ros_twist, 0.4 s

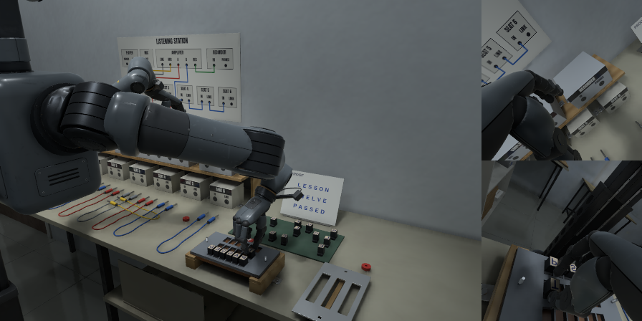R 447 -275 80, -14 -2 -99, -96 24 13, 11, tips 17 27 123, 25 65 125, 6 44 74, -13 40 66. L 583 168 345, 0 0 -100, -100 0 0, 96, tips 17 13 122, 29 -106 123, 6 -107 125, -18 -107 121. Base. Camera -225 -776 607, 75 59 -31, 61 -79 -1

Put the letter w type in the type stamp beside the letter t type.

right_twist: {linear: {x: 0.028, y: 0.037, z: 0.040}, angular: {x: 0.06, y: -0.02, z: -0.62}}
right_gripper: {position: 0.014}
right_thumb: {thumb_x: 0.001, thumb_y: -0.003, thumb_z: 0.000}
right_index: {index_x: 0.000, index_y: 0.005, index_z: 0.000}
right_middle: {middle_x: 0.000, middle_y: 0.000, middle_z: 0.000}
right_ring: {ring_x: 0.000, ring_y: 0.000, ring_z: 0.000}
left_twist: {linear: {x: 0.000, y: 0.000, z: 0.000}, angular: {x: 0.00, y: 0.00, z: 0.00}}
left_gripper: {position: 0.096}
left_thumb: {thumb_x: 0.000, thumb_y: 0.000, thumb_z: 0.000}
left_index: {index_x: 0.000, index_y: 0.000, index_z: 0.000}
left_middle: {middle_x: 0.000, middle_y: 0.000, middle_z: 0.000}
left_ring: {ring_x: 0.000, ring_y: 0.000, ring_z: 0.000}
cmd_vel: {linear: {x: 0.000, y: 0.000}, angular: {z: 0.000}}
